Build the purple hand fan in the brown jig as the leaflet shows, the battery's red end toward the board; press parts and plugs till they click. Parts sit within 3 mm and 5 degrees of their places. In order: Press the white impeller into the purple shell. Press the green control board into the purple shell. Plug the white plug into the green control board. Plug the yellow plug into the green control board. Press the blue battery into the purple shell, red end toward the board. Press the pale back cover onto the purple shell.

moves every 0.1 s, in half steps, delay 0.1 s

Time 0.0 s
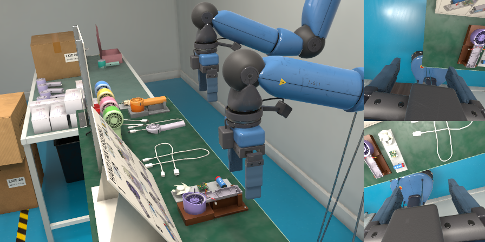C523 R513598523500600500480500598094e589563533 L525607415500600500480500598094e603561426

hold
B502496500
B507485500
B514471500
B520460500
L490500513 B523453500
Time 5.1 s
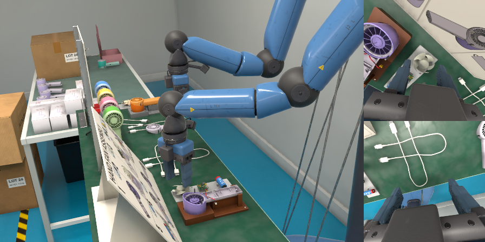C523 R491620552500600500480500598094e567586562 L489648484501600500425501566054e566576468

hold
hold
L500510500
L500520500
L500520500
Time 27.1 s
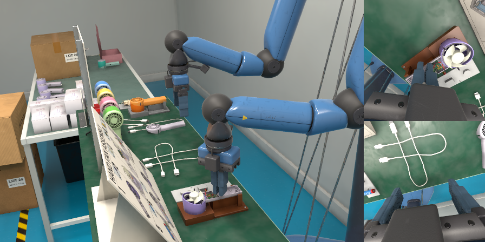C523 R491620552500600500480500598094e567586562 L516643461500600500421500561006e596588459

L500498500500606500500
L500498500500606500500
L500500500500608500500
L501500501500608500500
L501500501500606500500
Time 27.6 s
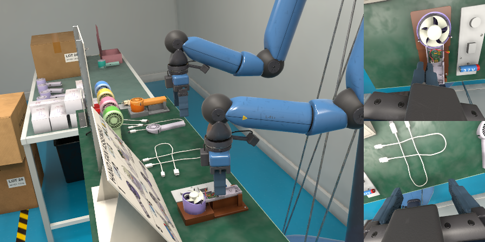C523 R492620552500600500480500598094e567586562 L516643461500600500511500599006e596588459

L500500500500606500500
L500500500500606500500
L497498503501600501505
L485500522506568505500
L472500542512532508500
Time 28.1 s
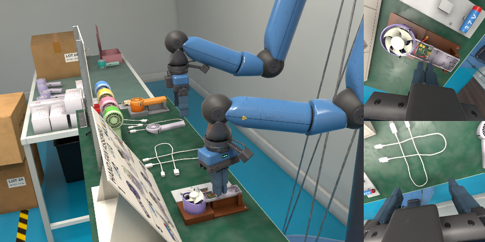C523 R492620552500600500480500598094e567586562 L516643462500600502588500548006e596588460

L465500555513516507500
L463502556514514505500
L472506545516514507500
L484510526516512507500
L493508510510506504500
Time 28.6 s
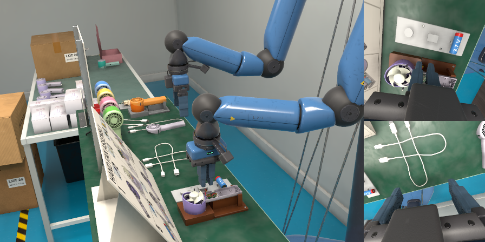C523 R491620552500600500480500598094e567586562 L507644475495599515595500532011e590587461

L499502501504502501500
hold
hold
L500508500
L500514500
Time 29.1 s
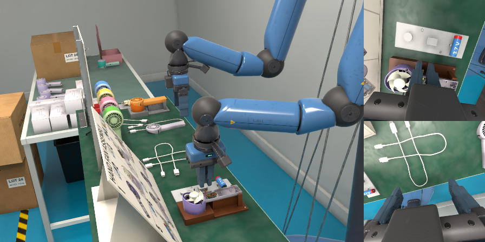C523 R492620552500600500480500598094e567586562 L507645476494598518595500530011e590587460

L500514500
L501510499
L503506500
L501504501
hold
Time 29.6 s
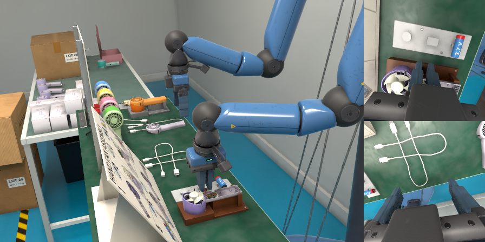C523 R492620552500600500480500598094e567586562 L507648476494598518595500530011e590587460

hold
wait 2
L499498499
L499498499500500500489
hold
hold
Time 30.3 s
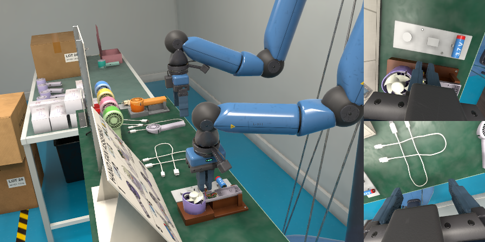C523 R492620552500600500480500598094e567586562 L507648476494598518595500530011e590586460

hold
hold
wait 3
L503494500
L503490500
L504488498
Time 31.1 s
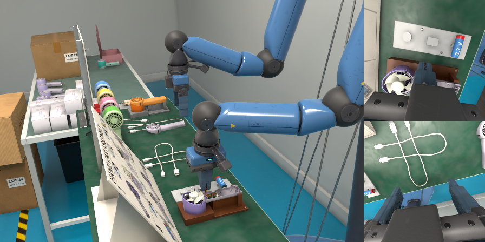C523 R491620552500600500480500598094e567586562 L507647476494598518595500530002e590587460

L508488497
L514492494
L518496492
L519498488
L519500485
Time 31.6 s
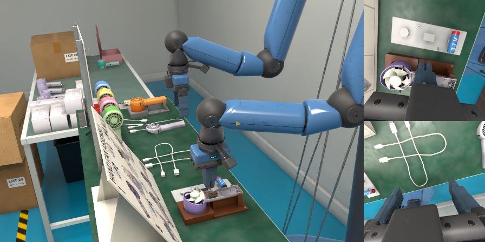C523 R491620552500600500480500598094e567586562 L510645474494598518595500530002e593587460

L515500484
L512502484
L508502488
L504502493
hold
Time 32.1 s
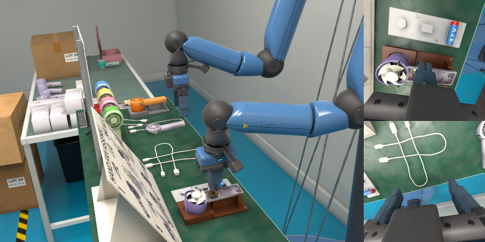C523 R491620552500600500480500598094e567586562 L513646470494598519595500530002e596588459

L503502500
L503502503
hold
L503502500
L503502500
hold
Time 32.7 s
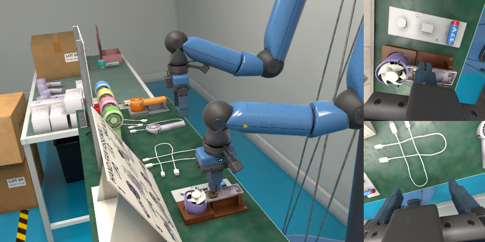C523 R491620552500600500480500598094e567586562 L513646470494598518595500530002e597588459

hold
L500502500
L499500501
L499500501
L497500503
hold
